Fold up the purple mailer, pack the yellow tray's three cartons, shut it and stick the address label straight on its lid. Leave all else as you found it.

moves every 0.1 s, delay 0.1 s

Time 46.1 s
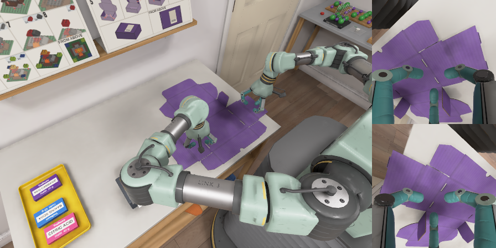C554 R584683410484598489421480441044t500470633i526515632m474515632e663624428 L519683362515598512421520441044t500530633i526485633m474485633e478615292

R531509470 L519509461498501501500
R515504485 L509504481
hold
R500500500
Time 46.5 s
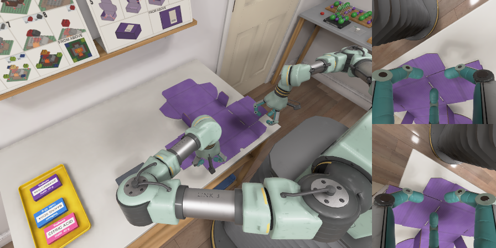C554 R596687398486599490421483441044t500470633i526515632m474515632e671626426 L526687346514598511421518442044t500530633i526485633m474485633e477617284

L500500500500500500500
L501499499
hold
hold
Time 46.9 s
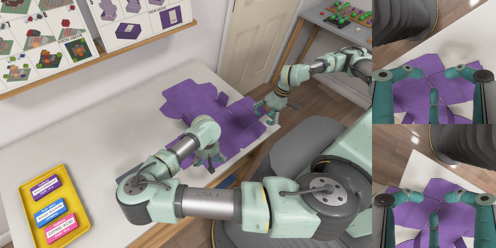C554 R596688398486599490421483441044t500470633i526515632m474515632e671626426 L526688347514598510421517442044t500530633i526485633m474485633e477617284

hold
R500500500 L500499500
R500500501 L500500500
hold
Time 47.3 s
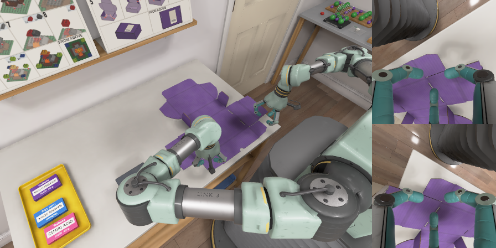C554 R596688398486599490421483441044t500470633i526515632m474515632e671626426 L526688347514598510421518442044t500530633i526485633m474485633e477617284

hold
hold
R499517498 L502516501
R498533498 L503533502
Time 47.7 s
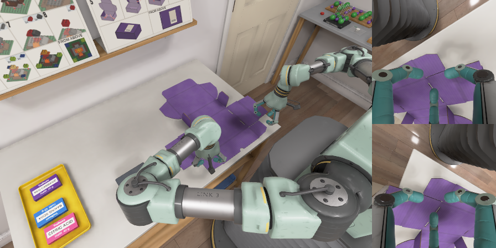C554 R596688399486599490421483441044t500470633i526515632m474515632e671626426 L526688347514598511421518442044t500530633i526485633m474485633e477617284

R498540497 L504540502
R498531499 L502531501
R499517499 L501516500
L501506499
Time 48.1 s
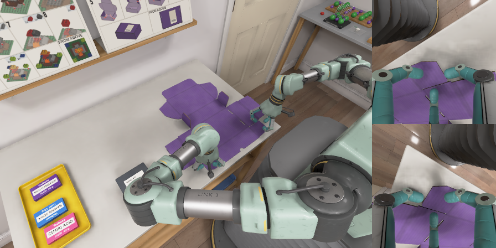C554 R595700398487599489421483441044t500470633i526515632m474515632e670633423 L527700348514598510421517442044t500530633i526485633m474485633e479625286

L501500499
Lt500501500
hold
R500500498 L501500500
R496500495t500499501 L505499503
R492499492499500501500 L509498506501500499500
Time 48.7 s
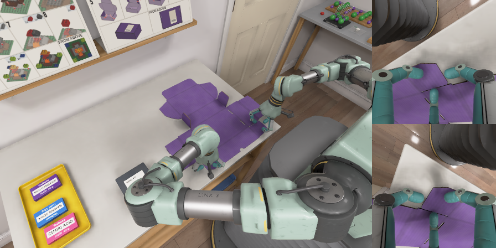C554 R595701398486599490421483441043t500471632i526515632m474515632e670634423 L527701348514598510421517442044t500530632i526485633m474485633e479626286

R492494493496500506500 L509493505504500495500
R496488496492500511500t500499501 L505488502507500490500
R499483498488500516500 L502482500511500485500
R500479498487500518500 L502479500513500482500t500496499
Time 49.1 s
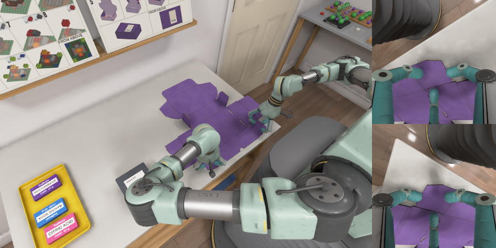C554 R593700397482597486422477442046t500466634i526515632m474515632e671635422 L529700349519597514422523442047t500534634i526485633m474485633e479626284

R499477497486500519500t500505498 L503477500514500481500t500494498
R497476496486500519500t500507497 L505477502514500481500t500493498
R494476494486500519500t500508497 L507477504514500481500t500492497
R491476492486500519500t500509497 L510477506514500481500t500491498
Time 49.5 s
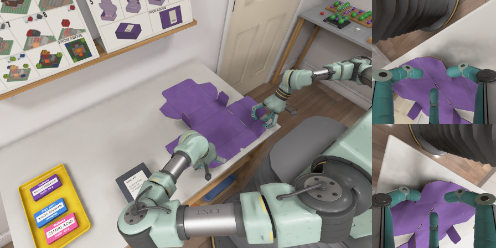C554 R592693396462588472429453448047t500464634i526515632m474515632e684633419 L529692349538588528429547447047t500535634i526485633m474485633e479625270

R487478489487500518500t500508499 L514478509514500482500t500492499
R484481487488500517500t500505501 L517481512512500484500
R480486484 L520487514t500500502
R477492482497500504500t500498504 L523493517503500496500t500502503
